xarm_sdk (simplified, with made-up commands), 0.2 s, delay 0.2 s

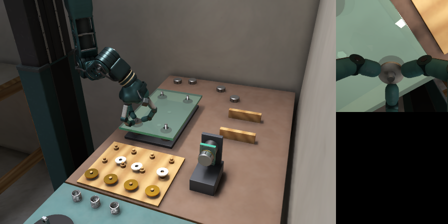R 327 -124 53, 1 0 -100, -94 -34 0, 28, tips 0 -25 136, 19 11 136, -18 11 136. Base. Camera 762 -924 619, -32 80 -51, 94 35 -3
arm.set_servo_cartesian([327.0, -124.5, 53.1, -179.8, -0.3, -70.0])
arm.set_gripper_position(164)
arm.move_thumb(0.0, -24.6, 135.6)
arm.move_index(19.0, 11.0, 135.7)
arm.move_middle(-18.2, 10.5, 135.8)
base.move(0.0, 0.0, 0.0)

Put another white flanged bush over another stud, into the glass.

arm.set_servo_cartesian([328.2, -133.8, 75.4, -179.9, -0.3, -71.4])
arm.set_gripper_position(261)
arm.move_thumb(0.0, -32.7, 136.7)
arm.move_index(27.4, 15.8, 136.7)
arm.move_middle(-27.5, 16.3, 136.8)
